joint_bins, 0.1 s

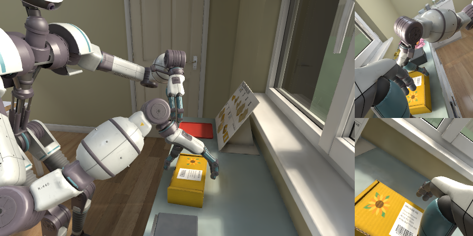R joints 64 26 -40 110 23 -91 40, 741 -73 886, 0 0 -100, 100 9 0, 119, tips 21 -25 145, 30 141 147, 6 141 148. L joints 76 50 -44 120 80 -72 -9, 628 109 1013, 3 -7 -100, -41 91 -8, 65, tips 22 -15 153, 30 -101 155, 6 -101 154. Torso joints 450. Base. Camera 858 -682 1346, -24 89 -39, 96 27 1

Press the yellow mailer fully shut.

128 132 132 137 128 126 129 255 127 125 127 128 131 126 128 131 126 128 128 128 128 128 128 128 141 128 128 128 128 128 128 128 128 128 128 128 128 128
